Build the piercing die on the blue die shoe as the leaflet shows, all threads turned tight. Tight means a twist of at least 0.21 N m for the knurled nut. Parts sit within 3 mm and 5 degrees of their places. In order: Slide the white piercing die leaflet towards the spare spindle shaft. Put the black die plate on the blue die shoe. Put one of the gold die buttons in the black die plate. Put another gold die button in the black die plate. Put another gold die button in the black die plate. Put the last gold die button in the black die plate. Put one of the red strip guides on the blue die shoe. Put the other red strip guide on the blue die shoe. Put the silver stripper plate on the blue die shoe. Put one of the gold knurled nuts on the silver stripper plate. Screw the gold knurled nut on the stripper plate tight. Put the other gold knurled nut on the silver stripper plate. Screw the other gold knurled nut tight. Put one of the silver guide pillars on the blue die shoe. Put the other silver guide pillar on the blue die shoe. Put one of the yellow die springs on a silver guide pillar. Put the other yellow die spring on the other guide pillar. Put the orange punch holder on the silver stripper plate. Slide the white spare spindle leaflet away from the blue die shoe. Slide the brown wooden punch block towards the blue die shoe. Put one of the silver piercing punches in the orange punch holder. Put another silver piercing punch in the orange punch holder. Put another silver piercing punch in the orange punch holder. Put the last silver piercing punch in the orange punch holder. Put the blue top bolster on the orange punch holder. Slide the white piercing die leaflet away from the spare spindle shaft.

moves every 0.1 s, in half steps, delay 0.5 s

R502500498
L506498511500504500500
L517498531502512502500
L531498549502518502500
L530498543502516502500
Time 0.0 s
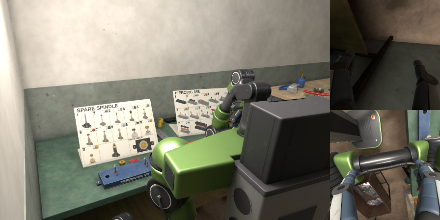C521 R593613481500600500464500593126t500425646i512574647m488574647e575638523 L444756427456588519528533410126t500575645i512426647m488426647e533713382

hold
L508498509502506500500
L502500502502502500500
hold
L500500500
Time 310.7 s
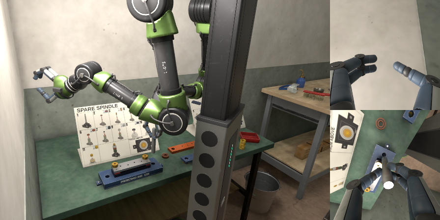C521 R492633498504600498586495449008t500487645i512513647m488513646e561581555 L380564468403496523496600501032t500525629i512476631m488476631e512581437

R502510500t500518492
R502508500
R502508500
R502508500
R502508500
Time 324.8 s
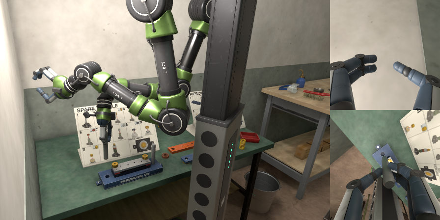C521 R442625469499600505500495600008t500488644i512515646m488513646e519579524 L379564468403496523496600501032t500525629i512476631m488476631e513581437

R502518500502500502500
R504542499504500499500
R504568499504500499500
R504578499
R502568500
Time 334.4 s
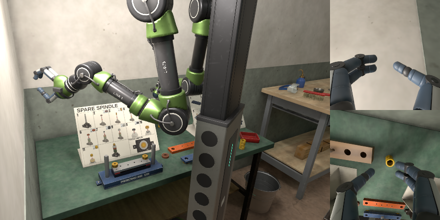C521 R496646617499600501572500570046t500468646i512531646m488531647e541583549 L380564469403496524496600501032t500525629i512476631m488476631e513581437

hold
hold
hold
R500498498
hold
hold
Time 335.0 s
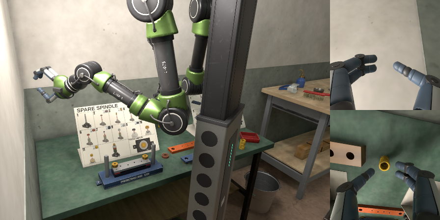C521 R499654619500600500572500570046t500468646i512531646m488531647e541583551 L380564469403496523496600501032t500525629i512476631m488476631e513581437

hold
R501516494
R502534491
R503548493
R501548496
R502540498
R502530498
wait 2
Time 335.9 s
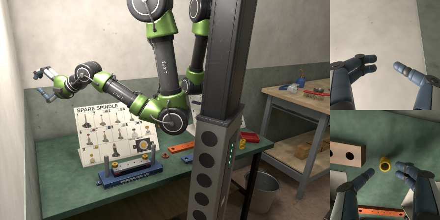C521 R499656618500600500572500570046t500468646i512531646m488531647e541583551 L380564469403496523496600501032t500525629i512476631m488476631e513581437

R502502498
hold
Rt500505500i500495500m500495500
hold
Rt500506500i500495500m500495500
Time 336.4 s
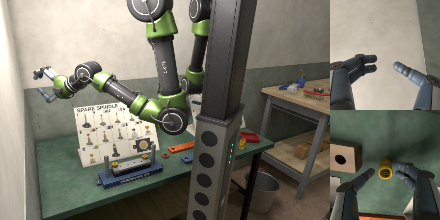C521 R499664618500600500572500570046t500468646i512531646m488531647e540582552 L380564469403496523496600501032t500525629i512476631m488476631e513581437

Rt500506500i500495500m500495500
Rt500506500i500495500m500495500
Rt500506500i500495500m500495500
Rt500506500i500495500m500495500
Rt500501500i500495500m500495500
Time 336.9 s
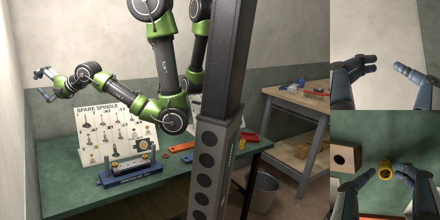C521 R499665618500600500572500570039t500471646i512528646m488527647e540582552 L380564469403496523496600501032t500525629i512476631m488476631e513581437

Rt500503499i500499500m500498500
Rt500507497i500496498m500496498
Rt500512495i500493497m500493497
Ri500492497m500492497
hold
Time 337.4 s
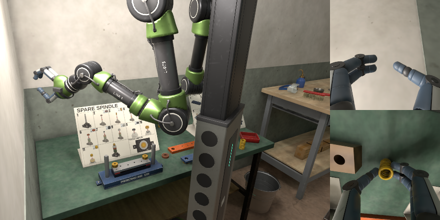C521 R499665618500600500572500570025t500479646i512521647m488521647e540582552 L380564469403496523496600501032t500525629i512476631m488476631e513581437

Rt500510497
hold
hold
R500480500
R498460498
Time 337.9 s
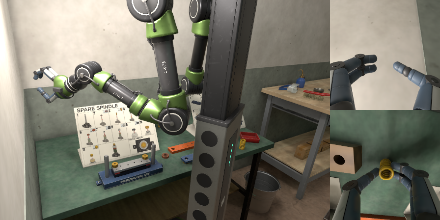C521 R499665618500600500572500570023t500481645i512521646m488520646e540582552 L380564469403496523496600501032t500525629i512476631m488476631e513581437

R485428495502500500500
R471404490504498499500
R453386479506498501500
R440382470508496500500
R434384457508496500500
R432386449509496502500
R436388440509496502500
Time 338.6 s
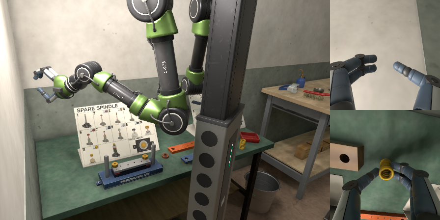C521 R498660618500600501572500570023t500481645i512521646m488520646e541583551 L380564469403496523496600501032t500525629i512476631m488476631e513581437

R440390431509496504500
R447392423507494505500
R454394416508494507500
R461396410506494507500
R470398406506496507500
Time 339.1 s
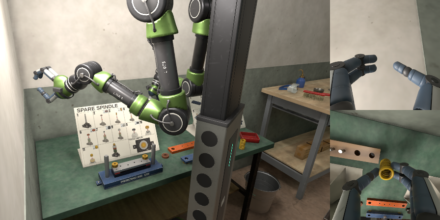C521 R486636612500600507570495571023t500481645i512521646m488520646e541583546 L380564469403496523496600501032t500525629i512476631m488476631e513581437

R479402400506496507500
R490406396504496507500
R501412389504496507500
R512424383503494505500
R515456376502492502500
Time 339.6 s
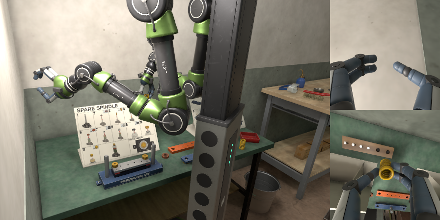C521 R475614596497599513567493573023t500481645i512521646m488520646e543584541 L380564469403496523496600501032t500525629i512476631m488476631e513581437

R515490370500488498500
R509520367495486495500
R507538368492482493500
R507546368491480494500
R511550369491478494500
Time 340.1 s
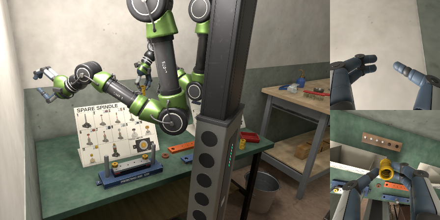C521 R472595575492598517566493575023t500481645i512521646m488520646e548584536 L380564469403496523496600501032t500525629i512476631m488476631e513581437

R517550370491478496500
R526550370489478496500
R536550372489478494500
R545552376489476494500
R552554381489476494500
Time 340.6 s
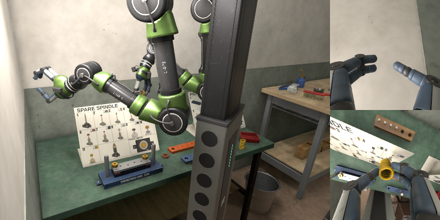C521 R473597548493599514557492582023t500481645i512521646m488520646e560583534 L380564468403496523496600501032t500525629i512476631m488476631e512581437

R560558387491476494500
R568564396491478494500t500509497i500491497m500491497
R570572407491480494500
R555574433493486495500
R539568461495490495500
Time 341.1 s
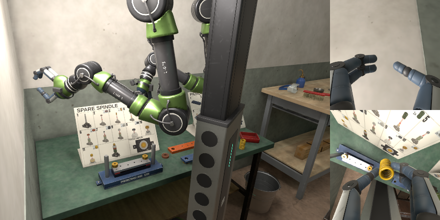C521 R478607521495600507543495590023t500481645i512521646m488520646e569581540 L380564468403496523496600501032t500525629i512476631m488476631e512581437

R519548482
hold
hold
R502502500
hold
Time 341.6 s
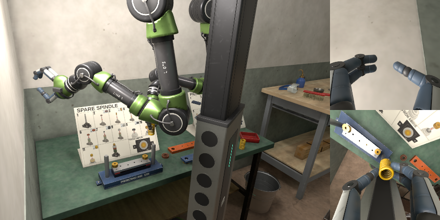C521 R490620500499600501529499596022t500481645i512521646m488520646e574578550 L380564468403496523496600501032t500525629i512476631m488476631e512581437

hold
hold
R500504498502500500500
R497510497504500499500
R497512497
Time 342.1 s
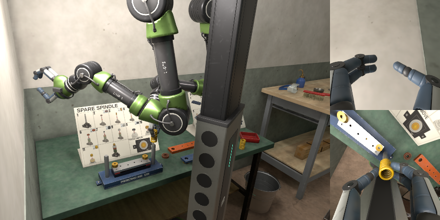C521 R493627497500600500527500596022t500481645i512521646m488520646e575578552 L380564468403496523496600501032t500525629i512476631m488476631e512581437

R498512498
R500512500502500502500
R502512500
R502510500
R502510500500500500500
R502512500
R502514500
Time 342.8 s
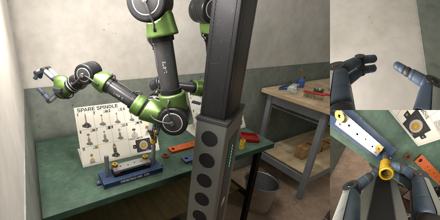C521 R492628497501600502527498596022t500481645i512521646m488520646e573578552 L380564468403496523496600501032t500525629i512476631m488476631e512581437

hold
R502506500
hold
hold
hold
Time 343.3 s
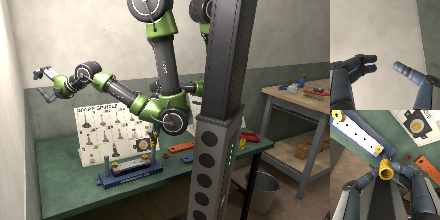C521 R492631497500600502527498596022t500481645i512521646m488520646e573578552 L380564468403496523496600501032t500525629i512476631m488476631e512581437

R500520500
R500544500
R500566500
R502576500
R502580500
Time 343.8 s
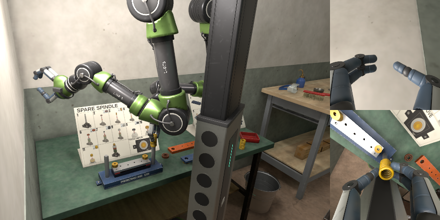C521 R492633497500600502527498596022t500481645i512521646m488520646e574578552 L380564468403496523496600501032t500525629i512476631m488476631e512581437

R502580500
R500572500
R500560500t500508498m500491497
R500542500
R502526500
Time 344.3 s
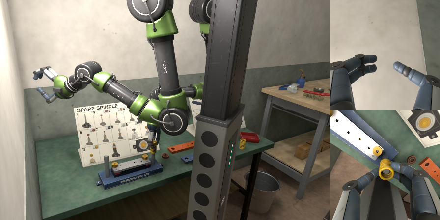C521 R492643497500600502527498596022t500481645i512521646m488520646e573578552 L380564468403496523496600501032t500525629i512476631m488476631e512581437

R502514500
hold
hold
hold
Rt500507498i500494498m500494498
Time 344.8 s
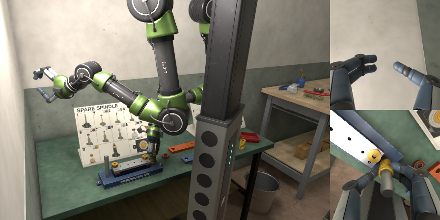C521 R492657497500600502527498596023t500480645i512520646m488520646e571579551 L380564468403496523496600501032t500525629i512476631m488476631e512581437

Rt500502499i500498499m500498499
Rt500499500i500501500m500501500
Rt500498500i500502500m500502500
Rt500497500i500503500m500503500
Rt500496500i500504500m500504500
Rt500493500i500506500m500506500
Rt500495500i500504500m500504500
hold
Rm500501500
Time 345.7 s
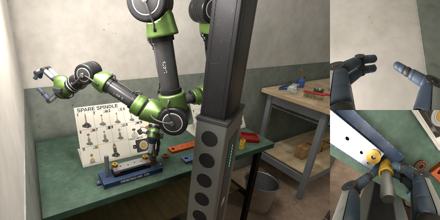C521 R492658497500600502527498596027t500478645i512522646m488522646e571579551 L380564468403496523496600501032t500525629i512476631m488476631e512581437

Rt500499500
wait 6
Lt500502502i500498502m500498502
Lt500513511i500488510m500488510
Lt500531517i500469517m500470516
Lt500541513i500462513m500462513
Lt500534505i500468506m500468506
Li500483500
Lt500508499i500490499m500490499
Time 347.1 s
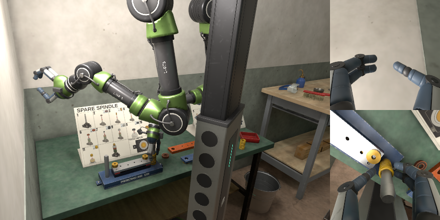C521 R492658497500600502527498596039t500471645i512528646m488528646e571579551 L380564468403496523496600501032t500526630i512476631m488476631e512581437

Lt500503499
Lm500497499
R502490500 L508506509505500495500t500492500i500509500m500508500
R502470500 L520520524512502487500t500488500i500512500m500511500
R500438500 L534536546522502477500t500489499i500510499m500510499
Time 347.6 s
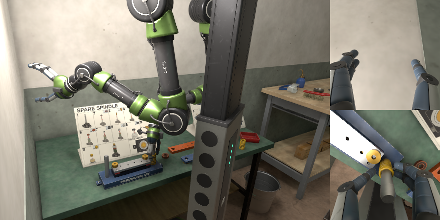C521 R492658497500600502527498596039t500471645i512528646m488528646e571579551 L380564468403496523496600501123t500572646i512431648m488431648e512581437

R500404500 L553554565530502467500t500490499i500509499m500510499
R497382507 L567566574532500458500t500489500i500510500m500510500
R494374518503496503500 L577574576533500452500t500488500i500511500m500512500
R484382540508490507500 L582576570530500449500t500488500i500512500m500512500
R471400567513484512500 L589576565526498448500t500488500i500511500m500511500
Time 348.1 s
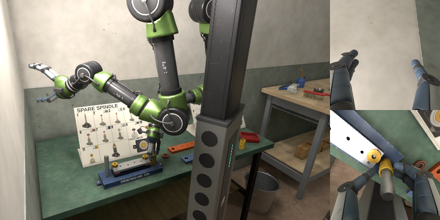C521 R492656497500600502527498596039t500471645i512528646m488528646e571579551 L381565470403498523499600503115t500567646i512435648m488434647e513581437

R460418590518480517500 L594576558521498446500t500488500i500512500m500512500
R457430605523476520500 L599576553515496446500t500488500i500512500m500512500
R457438613527474521500 L603574544511496445500t500490500i500511500m500511500
R459444617529474520500 L608572536507494445500t500496500i500503500m500503500
R460448619531474520500 L610570528505492446500t500497500i500503500m500503500
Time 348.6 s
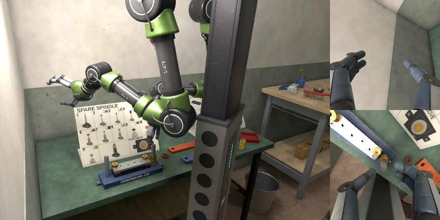C521 R491634500498600503525497597040t500471645i512528646m488528646e575578551 L394579484405520525527593524081t500550645i512451647m488451647e515579430

R464448620533474520500 L613568521501492445500t500497500
R467448622536474517500 L615566514497490446500t500494499i500505499m500505499
R469450623538476516500 L618562508492490444500t500498500i500502500m500502500
R471450623540478514500 L620560499488488445500t500501500
R473448624542480514500 L621558493484488444500
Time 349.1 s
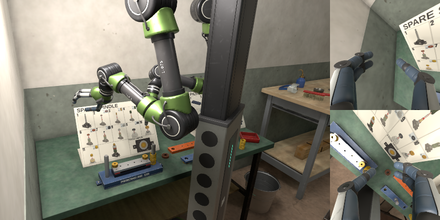C521 R482619521483597516510485598040t500471645i512528646m488528646e577578543 L415595494419552526558573535051t500534646i512466647m488466647e515578423

R475448624545482511500 L620554489480486443500
R477446623547484510500 L618552489477484441500
R477446623547484510500 L607548496479482439500
R479446623547486510500 L588544510483478438500
R481444623549486510500 L557536527490476445500
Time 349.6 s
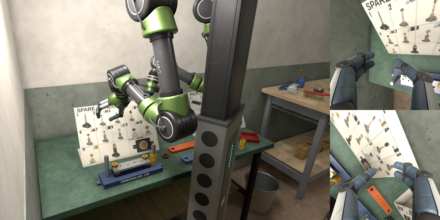C521 R475608547467588534496462593040t500471645i512528646m488528646e574579534 L439610497443580518579548539044t500531645i512469647m488469647e512577416

R481442623550488512500 L521526541501478455500
R483440622552486514500 L498516539506482470500
R485436620554486515500
R488432617557484517500
R493428614559484518500 L498500502502498498500
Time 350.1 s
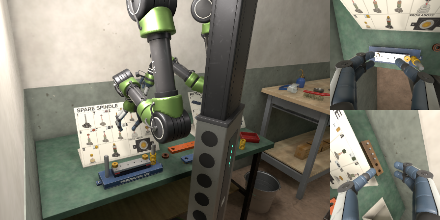C521 R471596573455571555490435576040t500471645i512528646m488528646e568581530 L463621494478598500588519544046t500532645i512469647m488469647e507578416

R501424610564484521500
R509422602566486521500
R516426586561488520500
R520436567551492518500
R518454545537496513500
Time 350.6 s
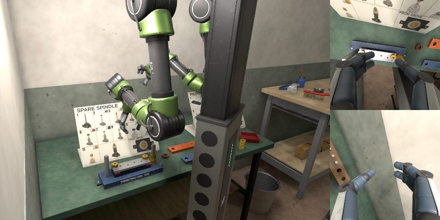C521 R467583598444544570490412547040t500471645i512528646m488528646e563581527 L466625501500600499584501554046t500532645i512469647m488469647e504581424

hold
hold
hold
hold
hold
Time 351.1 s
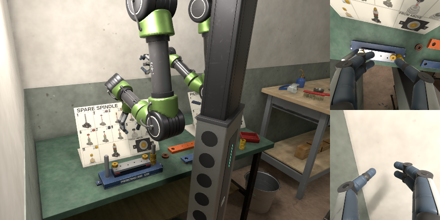C521 R469567618433505574500400506040t500471645i512528646m488528646e561581522 L466625501500600499584500554046t500532645i512469647m488469647e504581425

hold
hold
L502500502
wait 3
R502498500 L502498500
R502488500e502490500 L502488500e500490500
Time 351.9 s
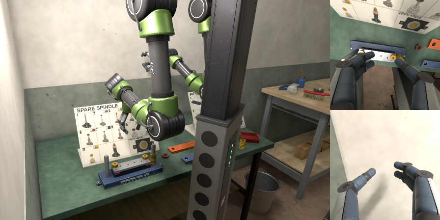C521 R470564621433496574503400497040t500471645i512528646m488528646e561581520 L466625501500600499584500554046t500532645i512469647m488469647e504581425

R502470500e502472500 L502472500e500472500
R502452498e502456500 L502454500e500456500
R502444498e500448500 L502444498e500448500
R502446498e502446500 L502446498e500446500
R502458500e502454498 L502458498e500454500
hold
R502490500
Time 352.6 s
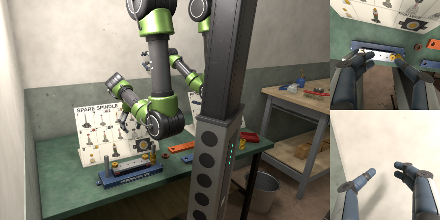C521 R470562621433496574503400497040t500471645i512528646m488528646e561579520 L466623501500600499584500554046t500532645i512469647m488469647e503579425

hold
hold
B500498498
B498490489
B495476474
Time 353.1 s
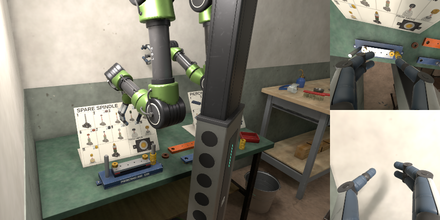C521 R470553621433496574503400497040t500471645i512528646m488528646e561569520 L466613501500600499584500554046t500532645i512469647m488469647e504570424

B492462459
B490453448
B489449444
B489450446
L499498494 B491457453
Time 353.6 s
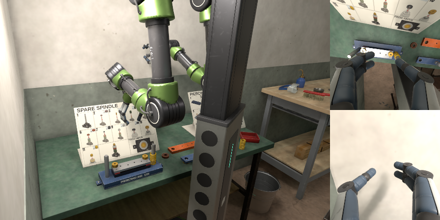C521 R474552624434496575503400497040t500471645i512528646m488528646e563569521 L468613504501600500585500552046t500532645i512469647m488469647e504569426

R493494485502500500500 B493469465
B497484481
B499492490
B501486483
B502472468
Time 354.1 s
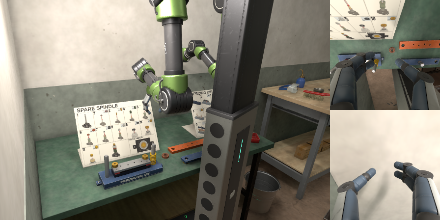C521 R523553653450496586503400497040t500471645i512528646m488528646e587569532 L494613536500600499594501535046t500532645i512469647m488469647e512569450

B503459454
B503450446
B503447444
B502451447
B502461456
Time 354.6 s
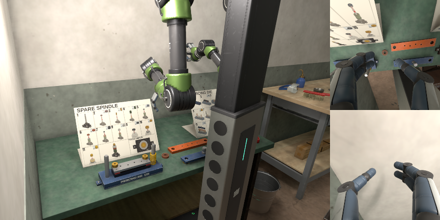C521 R540551658457495590501400495040t500471645i512528646m488528646e600569536 L502613544501600500596499527046t500532645i512469647m488469647e517569460

B501474470
B500489486
hold
hold
hold
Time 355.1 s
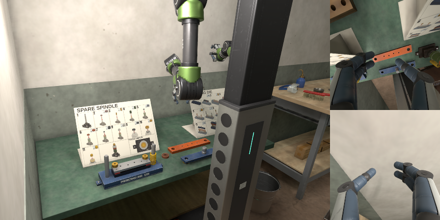C521 R594554681475496597502400496040t500471645i512528646m488528646e622569546 L533613577499600498600501508046t500532645i512469647m488469647e527569487

hold
hold
hold
hold
hold
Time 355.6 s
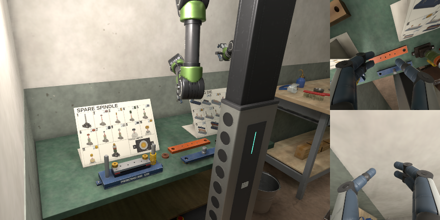C521 R600552680479495598501400495040t500471645i512528646m488528646e630569547 L536613578500600499600500504046t500532645i512469647m488469647e531569494

hold
hold
hold
hold
L512520489495498503500
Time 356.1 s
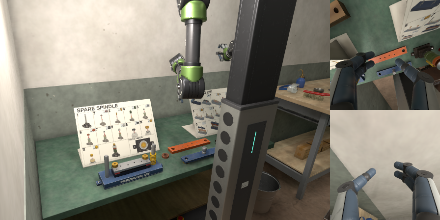C521 R602553681479496598501400496040t500471645i512528646m488528646e629569547 L538613579499600499600501504046t500532645i512469647m488469647e531569494

L524542477489496504500
L548564465487494505500
L571572458490496500500
L597564457498500490500
L614548457506506480500
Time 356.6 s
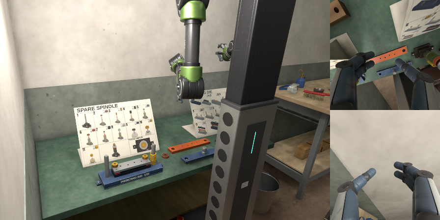C521 R601552681479496598501400496040t500471645i512528646m488528646e629569547 L537613579500600499600500504046t500532645i512469647m488469647e531569494

L626524459514508470500
L631504460519508463500
L629482462520506459500
L627466463519506455500
L623450462518504451500
